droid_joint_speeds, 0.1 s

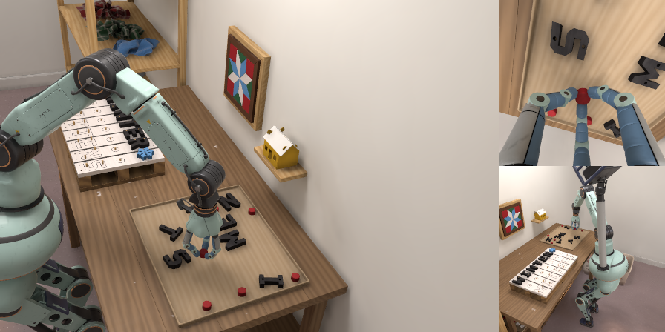R joints 44 34 93 9 46 -43, 373 -376 85, 1 0 -100, 99 -12 1, 18, tips 0 -16 146, 16 9 147, -15 8 146. Torso joints 246. Base. Camera -41 -1250 1077, 42 70 -58, 88 -46 9

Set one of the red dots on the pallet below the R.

[-0.32, -0.53, 0.84, 0.05, -0.37, 0.11, 0.98, 0.000, 0.000, 0.000, 0.000, 0.000, 0.000, 0.000, 0.000, 0.000, 0.000, 0.000, 0.000, 0.00]
